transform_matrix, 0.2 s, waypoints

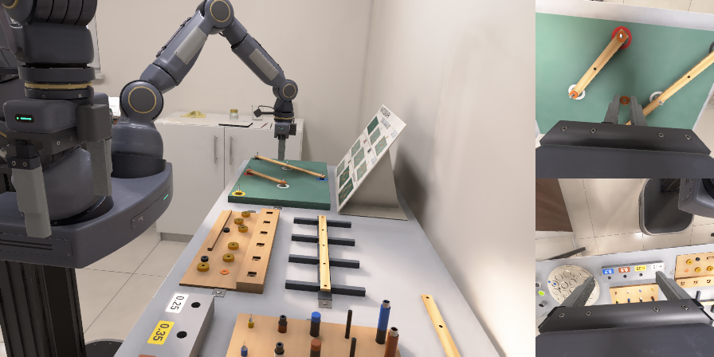R 268 -420 255, 0 0 -100, 0 100 0, 110. L 425 479 90, 0 0 -100, -2 100 0, 17. Base. Camera 538 -801 430, -12 94 -31, 99 13 4
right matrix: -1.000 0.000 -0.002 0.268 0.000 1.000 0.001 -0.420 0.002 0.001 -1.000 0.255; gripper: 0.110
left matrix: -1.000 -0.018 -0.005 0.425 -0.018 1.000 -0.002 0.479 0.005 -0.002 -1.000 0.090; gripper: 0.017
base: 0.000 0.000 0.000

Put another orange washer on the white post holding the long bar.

right matrix: -1.000 0.000 -0.001 0.268 0.000 1.000 0.000 -0.421 0.001 0.000 -1.000 0.255
left matrix: -1.000 -0.021 0.001 0.441 -0.021 1.000 0.001 0.559 -0.001 0.001 -1.000 0.078; gripper: 0.000
base: 0.000 0.000 0.001
